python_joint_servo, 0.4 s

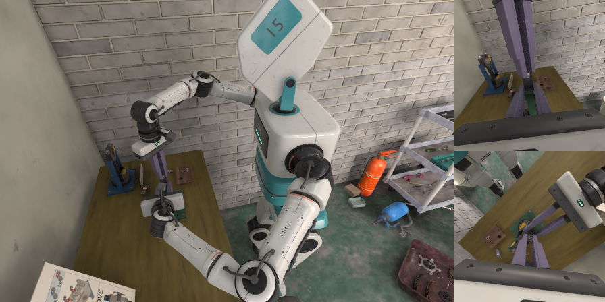R joints 110 -1 -99 60 -69 94 -79, 510 22 1072, 0 -4 -100, 66 75 -3, 13. L joints 68 49 -78 96 -43 40 -69, 510 26 1014, 13 -93 -35, -99 -14 0, 23. Torso joints 382. Base. Camera 329 669 1648, -8 -79 -61, -99 11 -2
right.servo_j([1.922, -0.016, -1.729, 1.041, -1.207, 1.646, -1.381])
right.gripper.move(0.013)
left.servo_j([1.182, 0.862, -1.359, 1.671, -0.752, 0.690, -1.211])
left.gripper.move(0.023)
torso.move(0.382)
base.move(0.000, 0.000, 0.000)

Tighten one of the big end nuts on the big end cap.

right.servo_j([1.970, -0.021, -1.813, 1.055, -1.131, 1.594, -0.523])
right.gripper.move(0.000)
left.servo_j([1.180, 0.862, -1.359, 1.669, -0.750, 0.692, -1.213])
left.gripper.move(0.000)
torso.move(0.383)
